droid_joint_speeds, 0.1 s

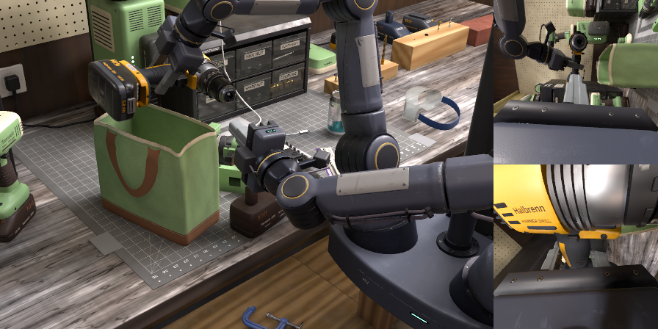R joints 4 -5 -4 83 -48 75 1, 401 -490 334, 28 -51 -82, 25 86 -45, 44. L joints -14 44 31 88 75 50 -34, 401 -237 323, -21 -97 9, 6 -10 -99, 0. Torso joints 508. Camera 1023 521 839, -56 -65 -52, -76 64 1

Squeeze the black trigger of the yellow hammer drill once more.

[0.29, 0.18, -0.37, -0.43, 0.34, -0.24, -0.58, 0.69, 0.00, -0.01, 0.00, 0.00, 0.00, 0.00, 0.00, 1.00, 0.000]
